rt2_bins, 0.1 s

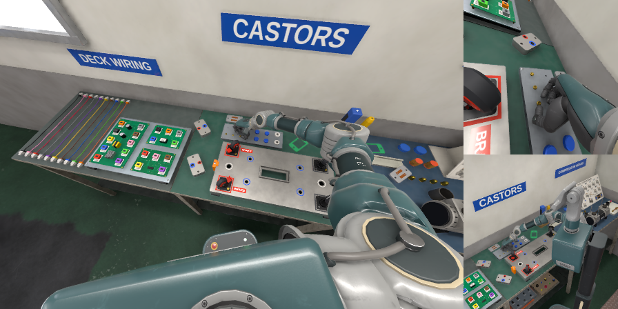R 630 -148 16, -7 11 -99, 84 55 0, 9, tips 17 29 106, 18 64 108, 7 43 74, -10 40 66, -22 39 59. Base. Head -10 60. Camera 127 -10 718, 49 -9 -87, -17 -98 0

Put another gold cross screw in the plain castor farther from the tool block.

0 128 128 126 128 128 128 230 128 128 128 128 128 128 128 128 128 128 128 128 128 128 128 128 128 128 128 128
